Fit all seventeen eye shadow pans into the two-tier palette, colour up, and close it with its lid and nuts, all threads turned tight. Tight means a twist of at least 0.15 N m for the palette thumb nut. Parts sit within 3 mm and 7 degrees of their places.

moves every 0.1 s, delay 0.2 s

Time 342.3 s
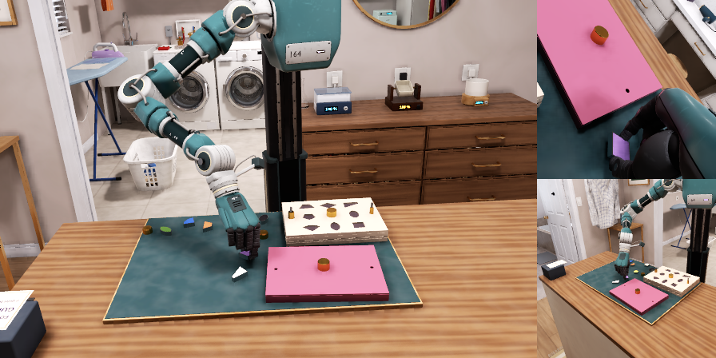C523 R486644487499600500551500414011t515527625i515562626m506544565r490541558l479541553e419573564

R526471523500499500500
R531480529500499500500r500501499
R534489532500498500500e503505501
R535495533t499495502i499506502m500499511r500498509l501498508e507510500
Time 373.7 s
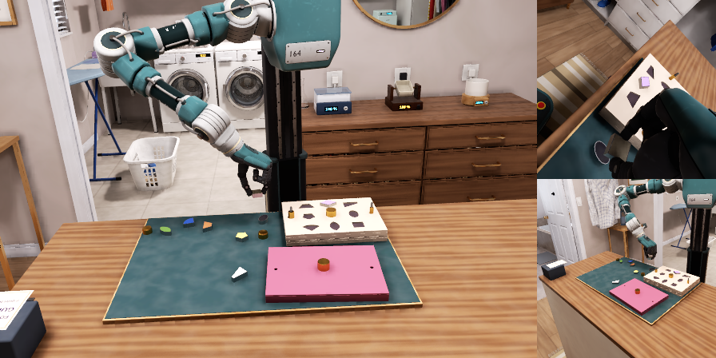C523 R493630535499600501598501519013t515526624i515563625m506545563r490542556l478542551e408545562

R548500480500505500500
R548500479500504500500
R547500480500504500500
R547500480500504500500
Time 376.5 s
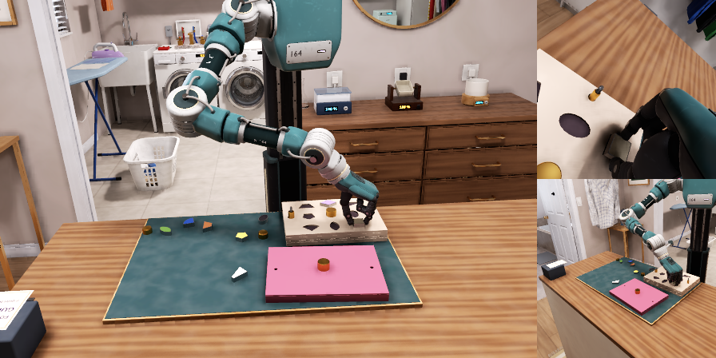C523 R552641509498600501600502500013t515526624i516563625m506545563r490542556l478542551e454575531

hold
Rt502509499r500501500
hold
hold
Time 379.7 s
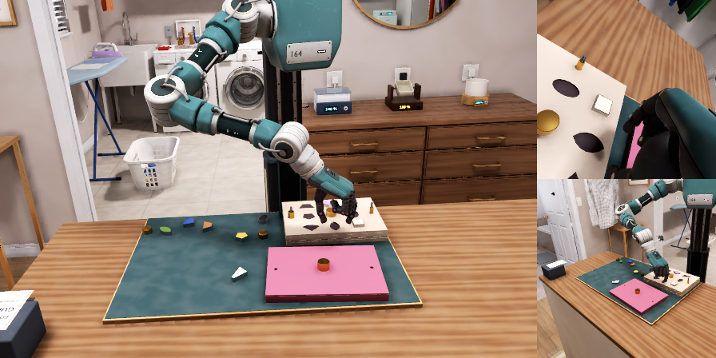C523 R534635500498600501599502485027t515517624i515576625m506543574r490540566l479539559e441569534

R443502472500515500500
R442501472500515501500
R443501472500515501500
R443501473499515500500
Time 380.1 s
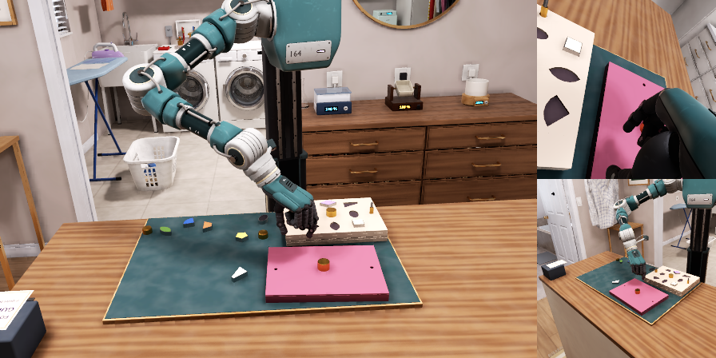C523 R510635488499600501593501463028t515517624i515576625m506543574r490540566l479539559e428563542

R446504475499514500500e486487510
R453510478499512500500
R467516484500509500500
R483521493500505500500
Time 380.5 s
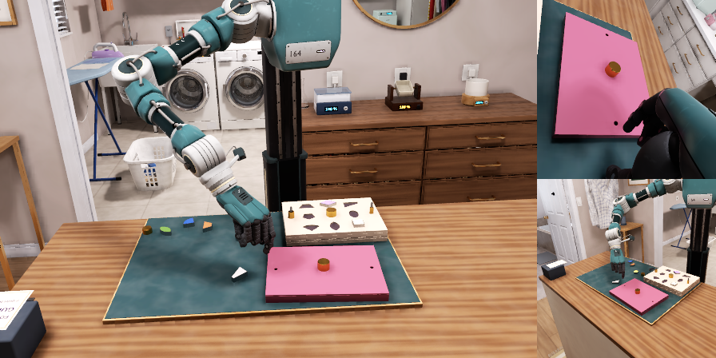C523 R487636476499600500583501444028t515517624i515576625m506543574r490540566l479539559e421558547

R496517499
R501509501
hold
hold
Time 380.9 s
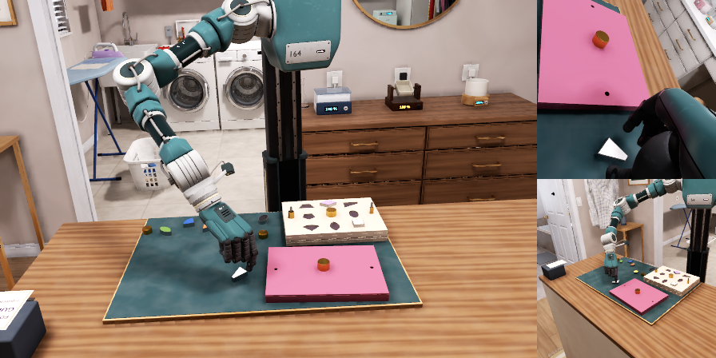C523 R480643472499600501579501439028t515517624i515576625m506543574r490540566l479539559e422560548

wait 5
R500504500t500505500i500495500
R500509500500501501500
R500512501i500495500
R501511501t500504500i500495500
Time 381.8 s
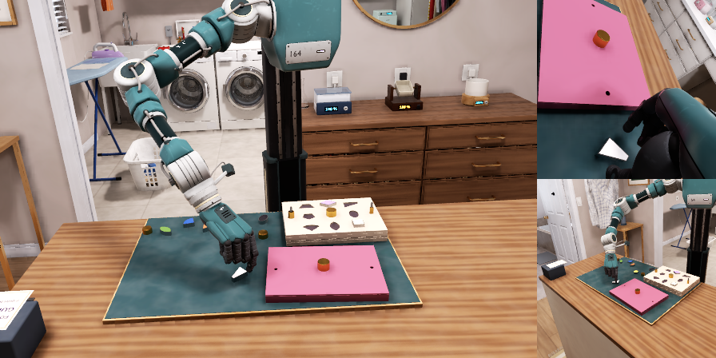C523 R480644472499600500579501439026t515518624i515575625m506543574r490540566l479539559e422561547

R501508501i500495500
R501505501t500503500i500495500
Rt500504500i500495500
Rt500504500i500495500
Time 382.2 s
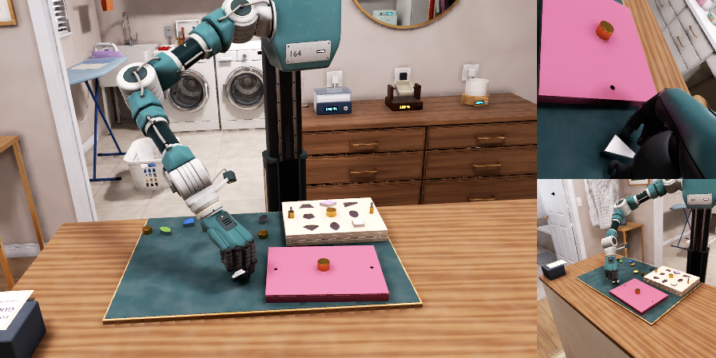C523 R480648472498600500579501439018t515523624i515568625m506543574r490540566l479539559e424563547

Rt500504500i500495500
Rt500504500i500495500
Rt500504500i500495500
Rt500501500i500498500
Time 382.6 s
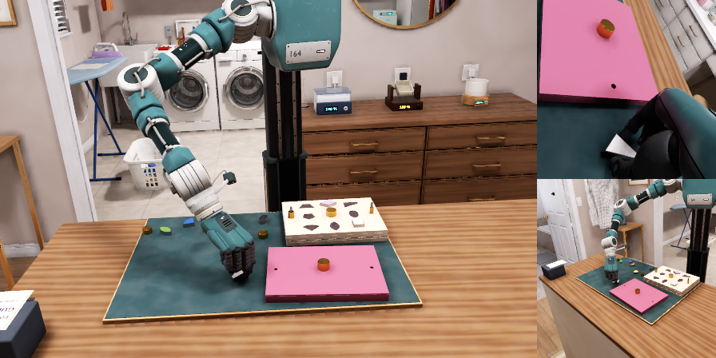C523 R480648472498600500579501439011t515527624i516563626m506543574r490540566l479539559e424563547

Rt500503499i501495498m500500499
Rt500506498i501493497m500500497r500500497l500500497
Rt500508498i501492498
Rm500500497r500500497l501500497
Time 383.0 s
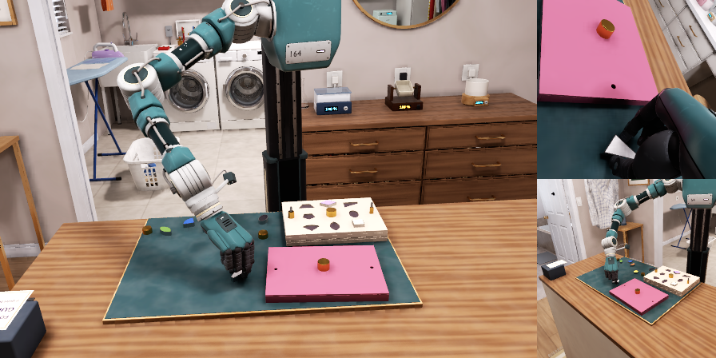C523 R480648472498600500579501439008t515528624i516560626m506543574r490540566l479539559e424563547

Rm500500497r500500497l501501498
Rm500500497l501501498
Rm500500497r500500497l500500498
Rt501508498m500500497l500500498
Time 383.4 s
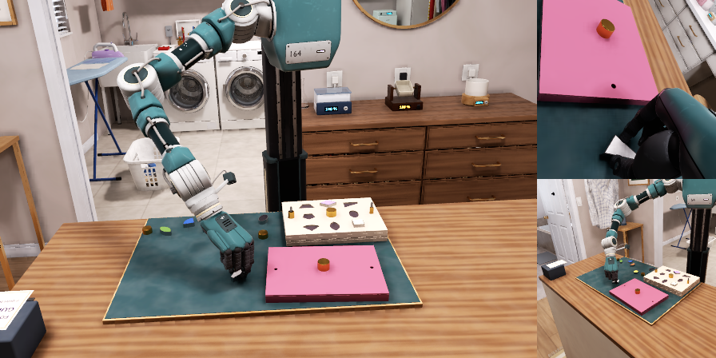C523 R480648472498600500579501439007t515529624i516559626m506543571r490540563l479539556e424563547

R501499501m500500497r500501498
R501498501m500500497l500501498
R500496501i501492497m500501498r499501498
R500495501t501508498m500501498r499501498
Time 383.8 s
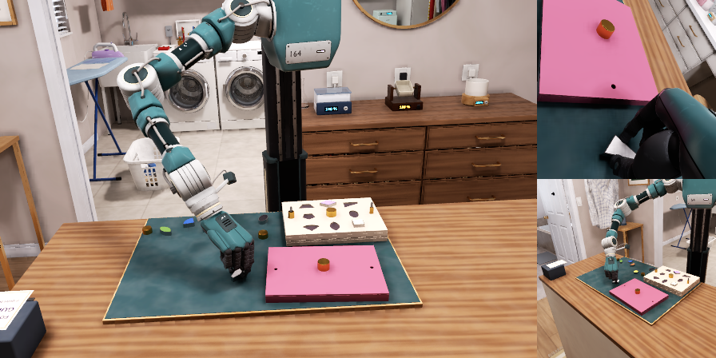C523 R480648472498600500579501439007t515529624i516559626m507544566r490541559l479540553e424563547

R500493501
R501493501t501509498r500501499l500501499
R501495501m500500499r500501499
hold
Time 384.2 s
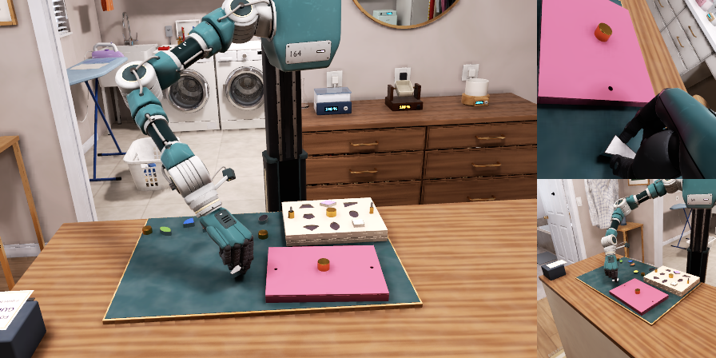C523 R480646472498600500579502439008t515529624i516559625m507545564r490542557l478541552e423562547

R501500501i501491497m500500499r500501499
hold
R502498501500499500500
R504487504500497500500
R509475508499492500500
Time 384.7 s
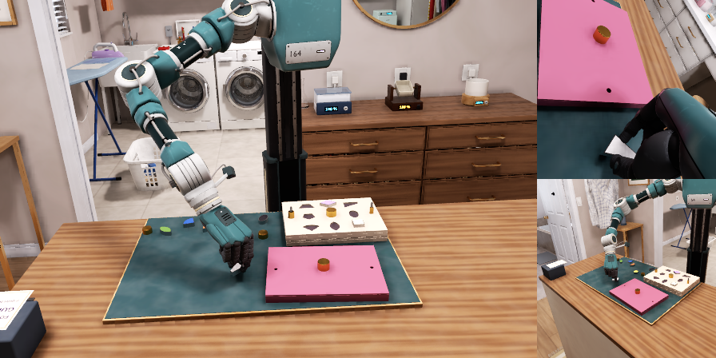C523 R480645472498600500579502439008t515529624i516559625m507545563r490543556l478542551e422561547

R519473517499482500500
R529479527500472500500
R536488533501467500500
R539495534500464500500e509502490
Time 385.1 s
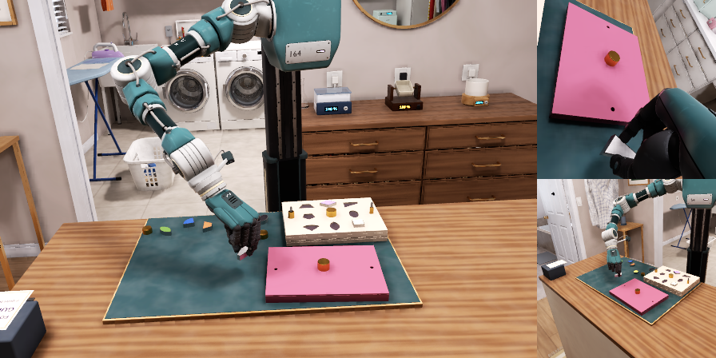C523 R485636477498600499589501454008t515529624i516559625m507545563r490543556l478542551e421558548

R539500534500463500500
R538501534500464500500
R539501535501464500500
R539500535501464500500
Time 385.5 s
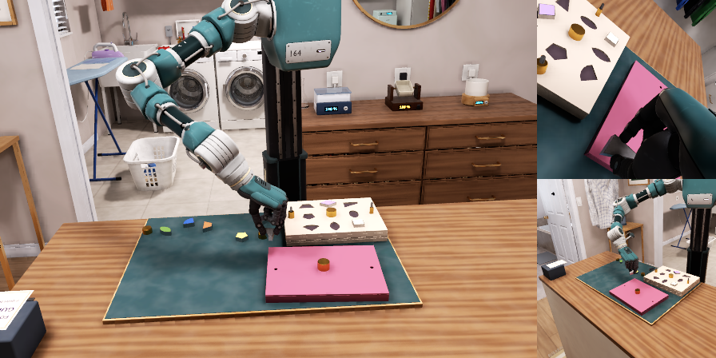C523 R498634489498600499600502497008t515529624i516559625m507545563r490543556l478542551e424560544

R539500535501464501500
R538500535500464501500
R538500535500464500500e532507478
R538501535500464500500e536506478
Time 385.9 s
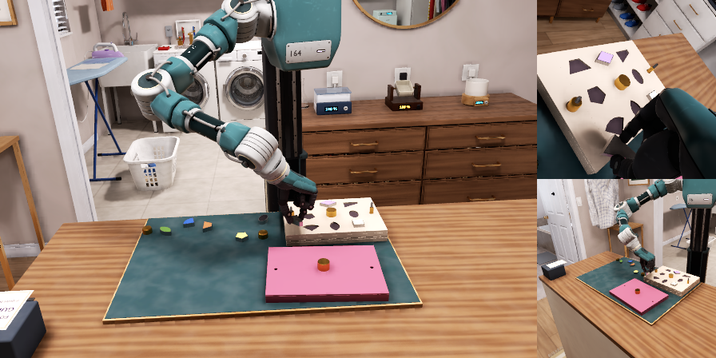C523 R515634505498600499584502554008t515529624i516559625m507545563r490543556l478542551e434565538

R539501535501464500500e541507479
R539500536501464500500e546507480
R539500536500464501500
R538501535500464501500
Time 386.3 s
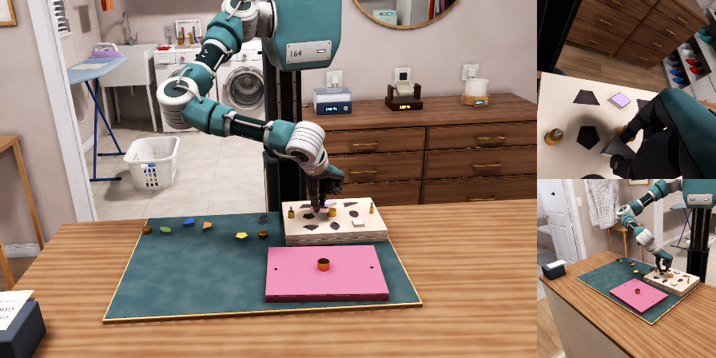C523 R531634520498600499546502589008t515529624i516559625m507545563r490543556l478542551e450569530

R537502534501465500500
R534505532501468500500
R524511522500478500500
R512515512500489500500
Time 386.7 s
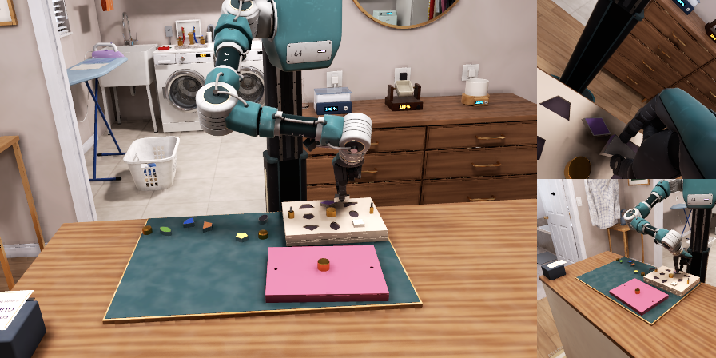C523 R546634534498600499496501600008t515529624i516559625m507545563r490543556l478542551e472573524

R503512504
R500505502
hold
R500501501500500500500
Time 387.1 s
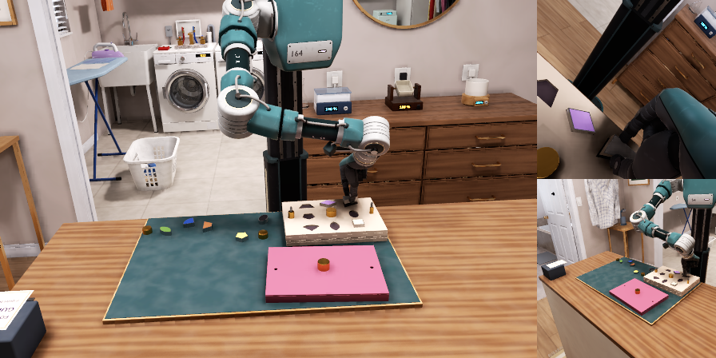C523 R550639538498600499480501598008t515529624i516559625m507545563r490543556l478542551e483575525

hold
R501504501
R501506501499501501500
R500505502
R500503502499500500500
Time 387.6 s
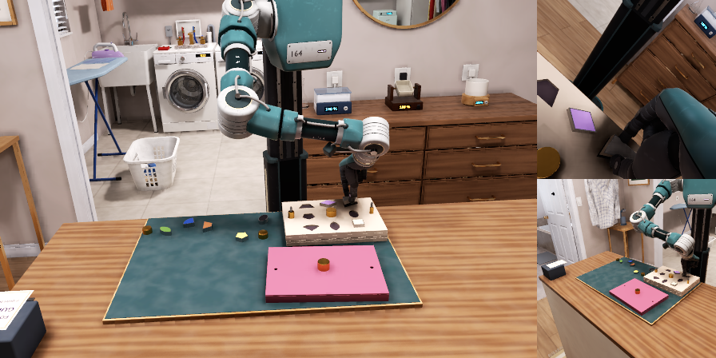C523 R550639538498600499480501598008t515529624i516559625m507545563r490543556l478542551e483576525

R499502500
R500502499
hold
R502501501t502509498i501492498
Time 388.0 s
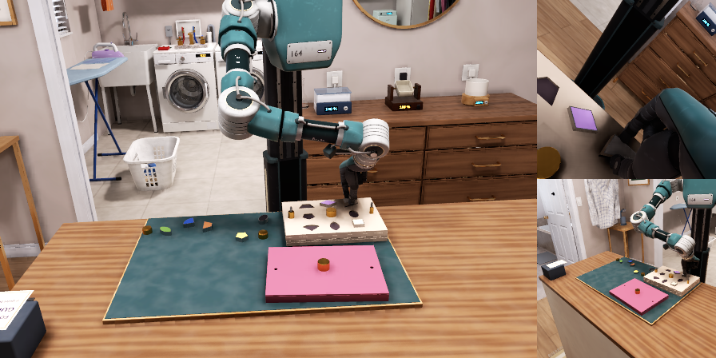C523 R550640539497600498481502598008t515529624i516559625m507545563r490543556l478542551e483576525

R502501502
R501501503
R500501502
R499502500
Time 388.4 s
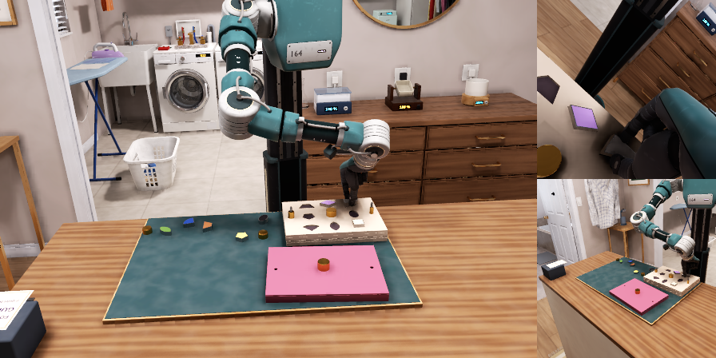C523 R551641538497600498481502598007t516530624i516560626m507545563r490543556l478542551e484576525

hold
hold
R500501501
hold
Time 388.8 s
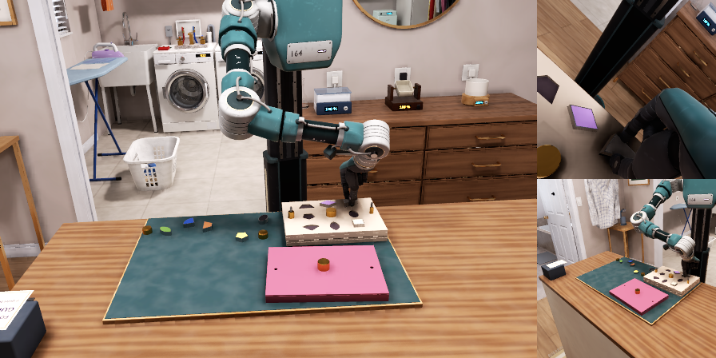C523 R551641538497600498481502598007t516530624i516560626m507545563r490543556l478542551e484576525

hold
hold
hold
R499502501
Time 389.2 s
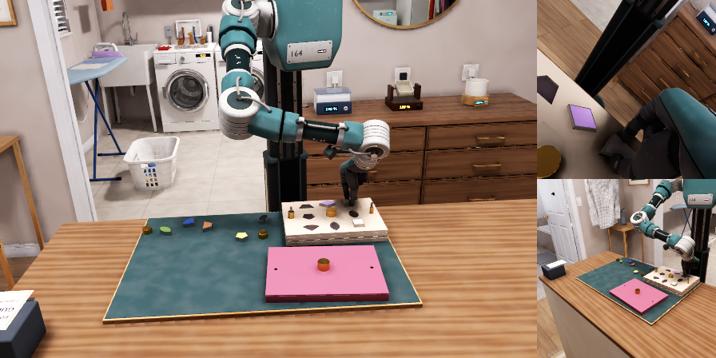C523 R551641539497600498481502598007t516530624i516560626m507545563r490543556l478542551e484576525

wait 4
Rt500504499i501495499
Rt501500500i500499500
Rt500499500i500501500
Rt500499500i499502500
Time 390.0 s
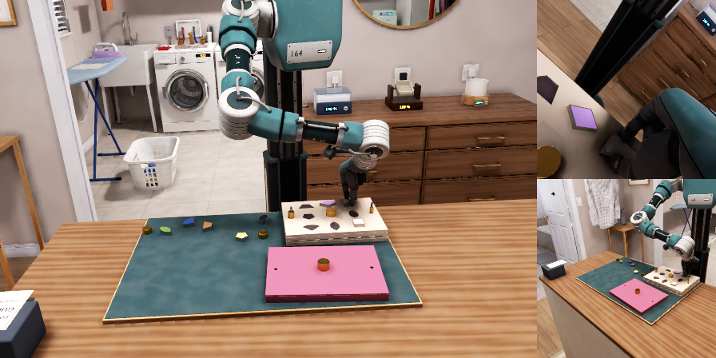C523 R551641539497600498481502598007t516530624i516560626m507545563r490543556l478542551e484576525

Rt500498500i499503500
Rt500498500i499504500
Rt500492500i499513500m500498503r500498503l501498502
Rt500487500i500521499m500497505r500497504l500499503
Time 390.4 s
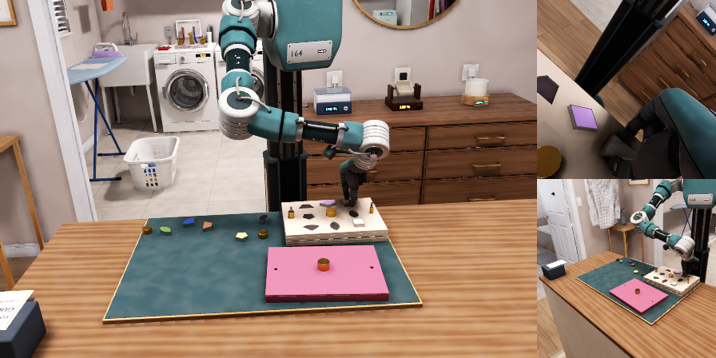C523 R551641538497600498481502598010t515527624i515560626m507545563r490543556l478542551e484576525

Ri500523498m500499507r500498507l500498506
Rt500495500i501517498m500500506
Ri500504500m500501506r500500504l500500502
Ri500495501r500500502l501500502
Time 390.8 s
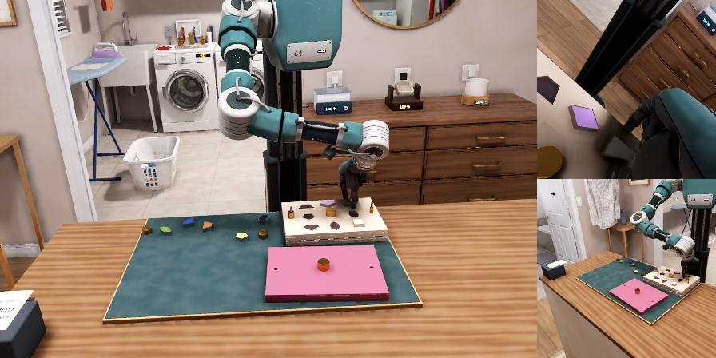C523 R550641539497600498481502598029t515517624i515579625m507542568r490540560l478540554e483576525

Ri500492502r500500502
R501500501r500500502l501499503
R499493501l500500501
R498482500500501500500l500500501
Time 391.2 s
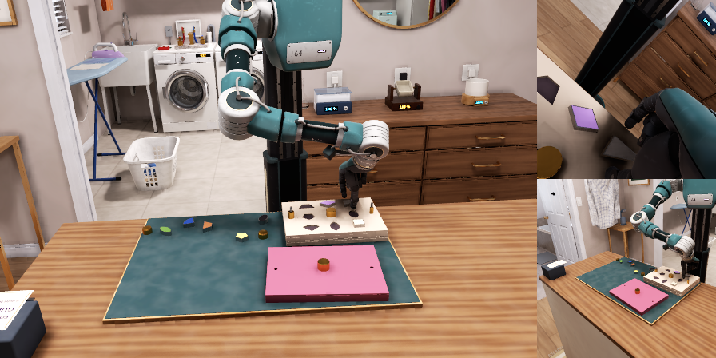C523 R550641539497600498481502598032t515515624i515580625m507543574r490540565l479540558e483576525

R485475499500508500500e475486493
R466476497500518500500e448485498
R449484495500527499500e427487509
R440493495500531499500e419487520
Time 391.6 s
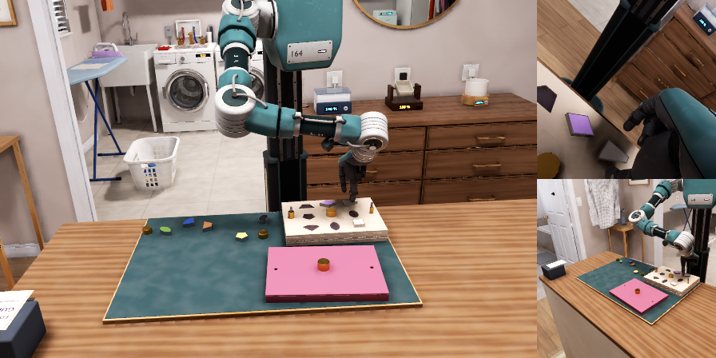C523 R548635538497600498485502599030t515516624i515578626m507543574r490540566l479539559e479574524

R438500496500532500500
R439502496500532500500
R441502495500533500500
R441501495500533500500
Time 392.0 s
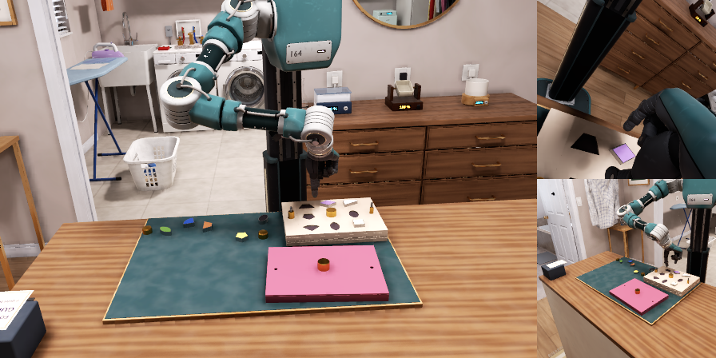C523 R525630536498600498527502596030t515516624i515578626m507543574r490540566l479539560e447568530

R440501496500532500500
R439501495500532500500
R440501495500532500500
R440501496500532500500
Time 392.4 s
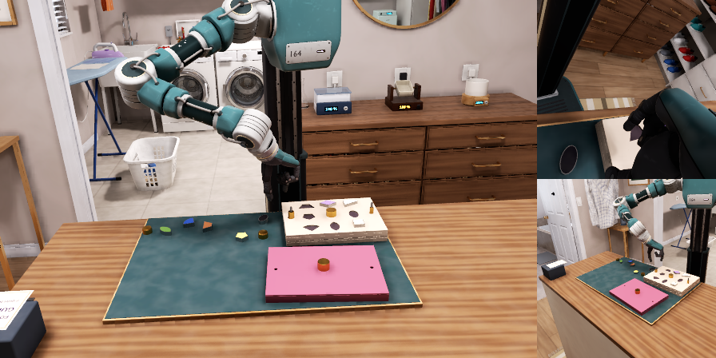C523 R500630534498600500568502573030t515516624i515578626m507543574r490540566l479539560e420558548

R441503496500532500500
R441507495500532500500
R449515495500528500500
R461524496500521500500
